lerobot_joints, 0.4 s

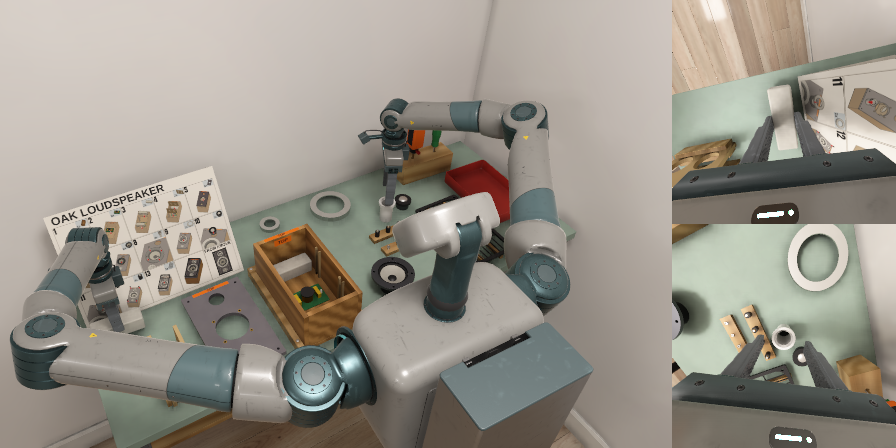R joints 108 39 -119 82 -73 75 -25, 691 -313 908, 0 0 -100, 89 -46 0, 75. L joints 104 61 -116 86 -82 76 -68, 621 501 854, 0 0 -100, 100 -2 0, 39. Torso joints 636. Base. Camera -396 460 1990, 64 -36 -68, -47 -88 2
{"right_j1.pos": 108.3, "right_j2.pos": 39.3, "right_j3.pos": -118.9, "right_j4.pos": 82.3, "right_j5.pos": -73.2, "right_j6.pos": 75.3, "right_j7.pos": -25.4, "right_grip.pos": 58, "left_j1.pos": 103.6, "left_j2.pos": 60.8, "left_j3.pos": -116.4, "left_j4.pos": 86.4, "left_j5.pos": -82.4, "left_j6.pos": 75.9, "left_j7.pos": -67.9, "left_grip.pos": 31, "t1.pos": 635.6, "forward.pos": 0.0, "left.pos": 0.0, "turn_left.pos": 0.0}

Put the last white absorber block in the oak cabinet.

{"right_j1.pos": 108.3, "right_j2.pos": 39.3, "right_j3.pos": -118.9, "right_j4.pos": 82.3, "right_j5.pos": -73.2, "right_j6.pos": 75.3, "right_j7.pos": -25.5, "right_grip.pos": 58, "left_j1.pos": 109.6, "left_j2.pos": 59.4, "left_j3.pos": -115.3, "left_j4.pos": 95.0, "left_j5.pos": -79.6, "left_j6.pos": 83.1, "left_j7.pos": -58.1, "left_grip.pos": 29, "t1.pos": 635.2, "forward.pos": 0.0, "left.pos": 0.0, "turn_left.pos": 0.0}
